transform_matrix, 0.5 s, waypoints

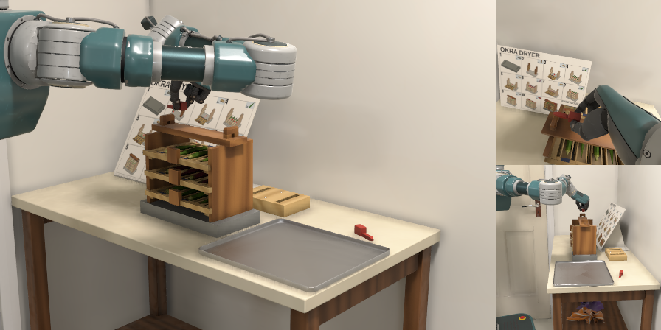R 524 -103 1043, 20 43 -88, 91 -41 0, 4, tips 15 33 124, 16 59 125, 6 45 63, -10 43 56, -22 42 51. Base. Camera -942 -1022 1342, 86 44 -25, 46 -89 0
matrix: 0.355 0.914 0.197 0.524 0.804 -0.406 0.434 -0.103 0.477 0.004 -0.879 1.043; gripper: 0.004; thumb: 0.015 0.033 0.124; index: 0.016 0.059 0.125; middle: 0.006 0.045 0.063; ring: -0.010 0.043 0.056; little: -0.022 0.042 0.051
base: 0.000 0.000 0.000

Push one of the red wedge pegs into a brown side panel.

matrix: 0.342 0.922 0.182 0.515 0.812 -0.388 0.436 -0.120 0.472 -0.001 -0.881 1.000; gripper: 0.000; thumb: 0.016 0.044 0.121; index: 0.018 0.049 0.122; ring: -0.011 0.043 0.056; little: -0.021 0.042 0.051
